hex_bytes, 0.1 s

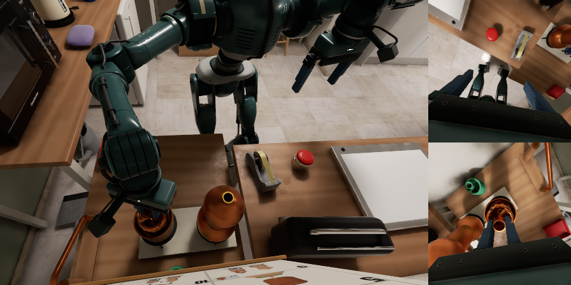R -95 459 117, -3 99 -12, -97 0 25, 23. L 297 311 413, 0 100 0, -93 0 -38, 110. Base. Camera 732, 9 83 55, 99 -10 0

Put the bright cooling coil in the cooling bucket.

7F27FB86C800800800E1C800800800800800800000800800800
